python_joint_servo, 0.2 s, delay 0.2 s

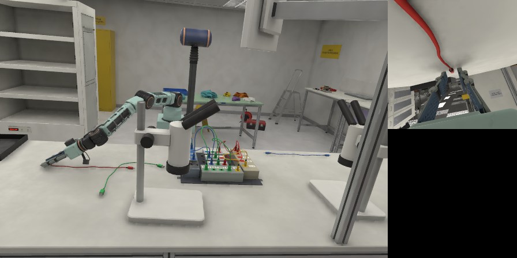R joints 28 76 -12 44 -62 46 -78, 602 -602 26, -1 -86 -50, 100 0 -2, 33. Torso joints 430. Base. Camera 1758 -45 606, -94 11 -31, 9 99 8
arm.servo_j([0.484, 1.332, -0.205, 0.761, -1.074, 0.810, -1.369])
arm.gripper.move(0.033)
torso.move(0.430)
base.move(0.000, 0.000, 0.000)

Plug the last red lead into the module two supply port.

arm.servo_j([0.489, 1.358, -0.207, 0.734, -1.075, 0.804, -1.369])
